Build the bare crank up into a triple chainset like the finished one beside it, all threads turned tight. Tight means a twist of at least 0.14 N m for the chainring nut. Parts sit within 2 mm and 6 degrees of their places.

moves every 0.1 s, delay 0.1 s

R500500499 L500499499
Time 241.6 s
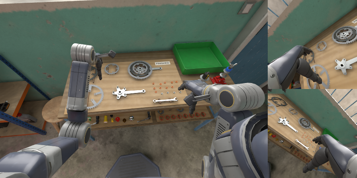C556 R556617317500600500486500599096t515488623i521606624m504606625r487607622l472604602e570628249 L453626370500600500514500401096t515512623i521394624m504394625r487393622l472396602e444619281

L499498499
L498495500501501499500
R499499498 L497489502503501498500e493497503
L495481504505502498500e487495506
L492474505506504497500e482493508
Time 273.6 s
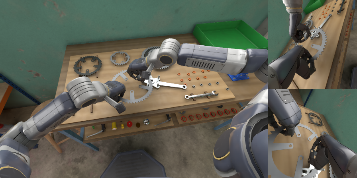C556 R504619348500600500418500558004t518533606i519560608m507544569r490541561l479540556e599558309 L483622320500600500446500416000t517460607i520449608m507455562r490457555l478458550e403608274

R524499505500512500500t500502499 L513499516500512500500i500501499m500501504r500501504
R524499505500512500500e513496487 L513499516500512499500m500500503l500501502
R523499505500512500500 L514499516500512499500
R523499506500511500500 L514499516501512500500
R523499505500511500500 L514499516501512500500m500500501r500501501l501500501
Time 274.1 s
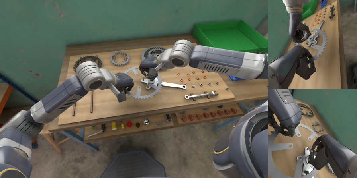C556 R517619351500600500434500575004t518533607i519560608m507544569r490541561l479540556e606557301 L491622329500600500428500431000t517461606i520449607m507456567r490458560l478460554e405603283

R523499505500512500500 L514500517500511499500
R522499505500512499500e509498489 L515500517500511499500
R519500504500510499500e506496493 L513500514501511500500
R516500503500509500500 L511500512501509500500
R512500502500507500500 L508500509500506499500
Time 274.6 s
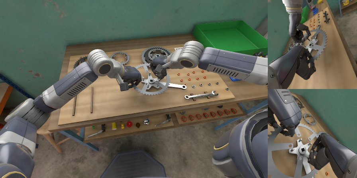C556 R529620354500600500451500587004t518533607i519560608m507544569r490541561l479540556e611557294 L498622338500600500415500448000t517461606i520449607m507456568r490459561l479460555e411598291

R508500501500505500500 L506500506500504499500
R505500500 L503501503500503500500
R502500499500502499500 L501501501500502500500
R500500499
hold
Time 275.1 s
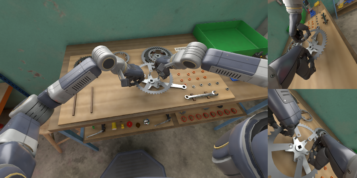C556 R533620355500600500458500591004t518533607i519560608m507544569r490541561l479540556e612557292 L501623341500600500411500454000t517461606i520449607m507456568r490459561l479460555e413596294

L499499499
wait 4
L498499499
Lt500498499
hold
hold
Li500502499
hold
hold
hold
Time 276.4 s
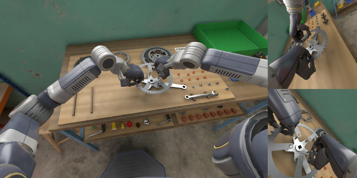C556 R533620355500600500458500591004t518533607i519560608m507544569r490541561l479540556e612557292 L501623341500600500411500454000t517461606i519449607m507456568r490459561l479460555e413597294

hold
R499501499501500499500 L499504499501500498500
R498503499501500497500 L498508500501500496500
R497504499 L498507500
R498503499 L498505499e498500498
R499503499 L499504499
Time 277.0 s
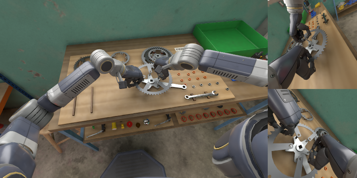C556 R533622355503600500458501591004t518533607i519560608m507544569r490541561l479540556e611558294 L500626342504600500411503454000t517461606i519449607m507456568r490459561l479460555e413599291

R500503499 L500503499
R500503499 L500503499
R500502499 L499503499500501500500
R499503499 L499504499
R499505499 L499505499
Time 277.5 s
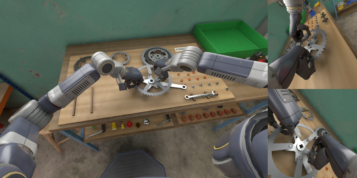C556 R533624355503600501458501591004t518533607i519560608m507544569r490541561l479540556e611560294 L500628342504600500411503454000t517461606i519449607m507456568r490459561l479460555e412600291

R499506498 L499506499
R499506498 L500507499
R500506499 L500507499
R500505499 L499506499
R499503499e499499502 L499504499
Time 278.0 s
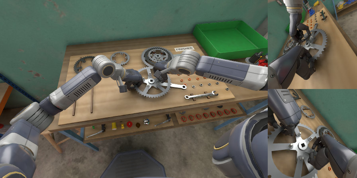C556 R533628355503600500458501591004t518533607i519560608m507544569r490541561l479540556e611562294 L500632342504600500411503454000t517461606i519449607m507456568r490459561l479460555e413602289

R499502499
L500501499
hold
hold
R499500499 Lt501496499i501503499
Lt501492496i501506496r500500499
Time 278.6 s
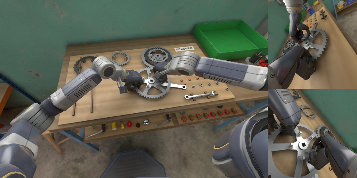C556 R533629355503600501458501591004t518533607i519560608m507544569r490541561l479540556e611562294 L500634342504600500411503454000t517461606i519449607m507456568r490459561l479460555e413602289

Lt502488493i502510493m500500498r500499498l500500498
Ri500497498 Lt502490495i501509495m500500497r500500498
Rt500501500i500499500 Lt502496497i501502497m500500499r499500500l501500500
Rt500499500i500501500 Lt501507501i499490500m500501505r500501504l500501504
Rt500498500i500502500 Lt500515501i498481501m500501508
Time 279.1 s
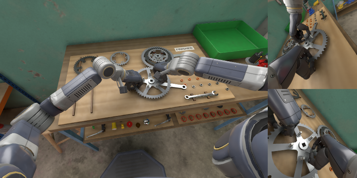C556 R532630355503600500458501591004t517532607i518560608m507544569r490541561l479540556e611563294 L500634342504600500411503454000t517460606i520450607m507456566r490459559l479460553e413602289

Rt500496500i500504500 Li498482501l500501502
Rt500495501i500505500 Lt499514502i498488501m499499504r500500502l500500502
Rt500492501i499508500m500500502r500500502l500500502 L499500498t499510501r500500502
Rt500496500i499506500m500500504l500499502 Lt500508500i499499500
Rt500498499m500500504r500499503l500499503 Lt500506500r500500502l501500501
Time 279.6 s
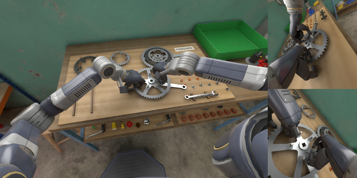C556 R532630355503600501458501591013t517526608i518565608m507544569r490541562l478540556e611563294 L500633342504600500411503454018t517476607i517430608m506456574r490459564l478461558e413602289

Rm500500503r500500502
Rr500500502 L499500499t500502500
R500498498 L499498499t500501500l500500501
R500496498 L499496499
R499493499m500500501l501500501 L499492499t500498500
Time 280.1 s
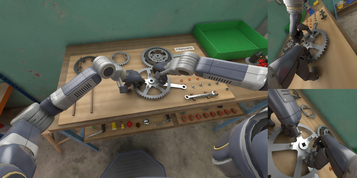C556 R533629355503600500458501591017t518524607i517569608m507544574r490541565l478539559e611562294 L500633342503600500411503454022t517480606i517430608m506456574r490459566l479461559e413602289

R499491499 L499487499t500496500
R499488499500500499500 L500481499500499500500
R499486499 L499476499500498500500
R498484498 L493475501500494500500e495488507
R496483497500501501500 L486476504500489500500
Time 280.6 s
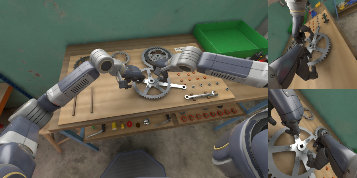C556 R532624355504600500458501591017t518524607i517569608m507544574r490541566l479539560e611559294 L500624342504600500412503452019t517477606i517430608m506456574r490459566l479461560e412599292

R488487493500502502500 L475482509500485500500
R480492489500502502500e492498511 L467488512500483500500
R480497489500502501500 L462494513500483501500
R484499491500501501500 L461498514500482501500
R490501494 L462499514500482501500
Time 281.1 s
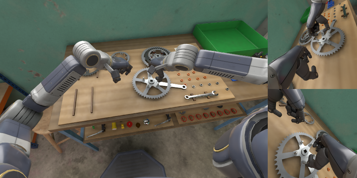C556 R525619351501600500461500592017t518524607i517569608m507544574r490541566l479539560e609557298 L484617349503600501430503428019t517477606i517430608m506456574r490459566l479461560e406596289

R495501497 L462499514500483501500e488499490
L462500513500483501500e488498491
R499500498 L462500513500482500500
R499499498500501500500 L462499514500482500500
L462499514499483501500
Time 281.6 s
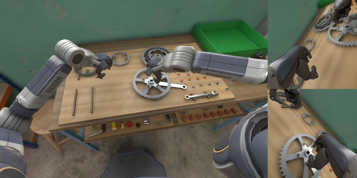C556 R523619350500600500461500592017t518524607i517569608m507544574r490541566l479539560e608558299 L463617357502600501459502409019t517477606i517430608m506456574r490459566l479461560e399597283

L462500514499483501500
R500500500 L462500514500482501500e494496496
L462502514500482501500e494496497
L464505513500483500500e497499497
L470511511500485500500e500503497
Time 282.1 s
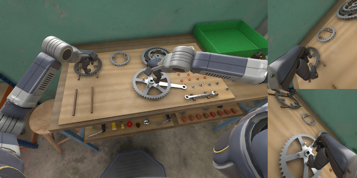C556 R523619350500600500461500592017t518524607i517569608m507544574r490541566l479539560e607559300 L442618365500600500491500400019t517477606i517430608m506456574r490459566l479461560e396596280

L478515508500487501500e501504497
L487516504500490501500
L494513501500493500500
L498509500500496500500
L500505499500497500500
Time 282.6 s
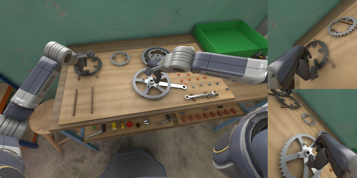C556 R523619350500600500461500592017t518524607i517569608m507544574r490541566l479539560e607559300 L433625369500600500511500401019t517477606i517430608m506456574r490459566l479461560e397599278

hold
hold
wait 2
R500502498t499496500i499504500 Lt499505500i499495500
R500505497t499495500i499505500 Lt498511505i498489505
R500507498
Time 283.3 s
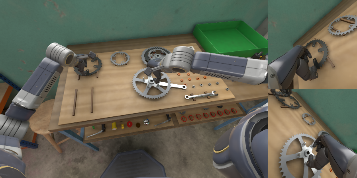C556 R523620350500600500461500592018t517524607i517570608m507544574r490541566l479539560e607559300 L433626369500600500513500401020t517477606i517429608m506456574r490459566l479461560e397599278

R500510499
R500512499
R500512498 Li500499500
R500511499
R500509499e499504501
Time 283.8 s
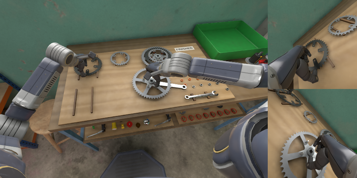C556 R523626349500600500461500592025t517519607i516574608m507544574r490541566l479539560e607563299 L433626369500600500513500401035t515488611i515419612m506456574r490459566l479461560e397599278

R500506499e500500501
R500504500
hold
hold
R500501499m499500500 L500500500
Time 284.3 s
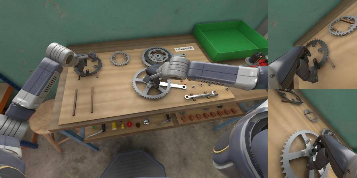C556 R523629350500600500461500592024t517519607i516574608m507543574r490541566l479539560e607565300 L433626369500600500513500401035t515488611i515418612m506456574r490459566l479461560e397599279

hold
hold
hold
Rt500504500i500494500
hold
Ri501494500
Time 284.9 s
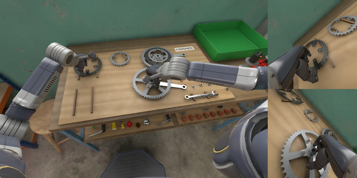C556 R523629350500600500461500592023t517520607i516573608m506543574r490541566l479539560e607565299 L433626369500600500513500401035t515488611i515418612m506456574r490459566l479461560e397599278

Rt500503500i500500499
Rt500503500
hold
Rt501503500
hold
Rt501502498i501495498l500500499
Rt501510495i503486494m501500498r500500498l500500498
Rt502518492i504479490m501500497r500500497l500500497
Rt502520491i504478489m501500497
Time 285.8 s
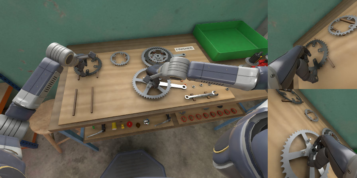C556 R523629350500600500461500592016t517527606i517571608m506543573r490541565l479539559e607565299 L433626369500600500513500401035t515488611i515418612m506456574r490459566l479461560e397599278

R499499499500499500500t501520492i503479490m500500497r500500497l501500497
R499498498t501515494i503483493m500500497r499500497
R497498497500499500500t500511496i502488495m500500497l501501498
R494498496500497500500m500500497r500500497l500500498
R491498494501496500500t501513495i503486494m500500497l500500498
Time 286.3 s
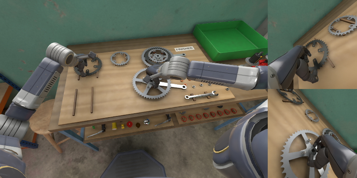C556 R522629349500600499460501592016t517526607i517570608m507543568r490540561l479539555e607564300 L433626369500600500513500401035t515488611i515418612m506456574r490459566l479461560e397599278

R488498493501494501500t501515493i503484492m500500497r500501497l500500498
R484498491500492501500t502518492i504482491m500500497l500501498
R481498489500491500500t502520491i503480489m500501498
R480498488500491500500t503522489i504478487m500501498r500501498l500501499
R480498489501491500500t503522489m500501499l500501499e490497511
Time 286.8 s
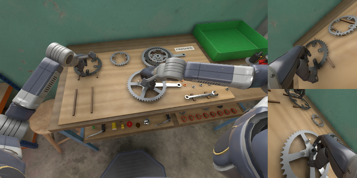C556 R515629345500600500449500586016t517526607i518570608m507543564r490541557l479540552e604565303 L433626369500600500513500401035t515488611i515418612m506456574r490459566l479461560e397599278

R480498489501491500500m500501499r500501499
R482498489500491500500r499502499l500501499
R485498491500492501500
R489498493501494501500
R492499495501497500500
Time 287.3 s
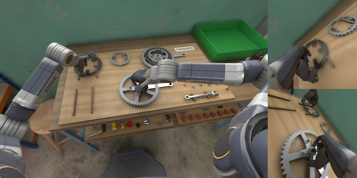C556 R505629340500600500435500576016t517526607i518570608m507545563r490543556l478542551e599564308 L433626369500600500513500401035t515488611i515418612m506456574r490459566l479461560e397599278

R495500497500498500500t502520491i503480489
R498500498t501516493i502484492m500501499
Rt501511495i501488494r500500499
Rt501512495i501487494
Rt501511495i501488494
Rt501510496i501490495m500499500
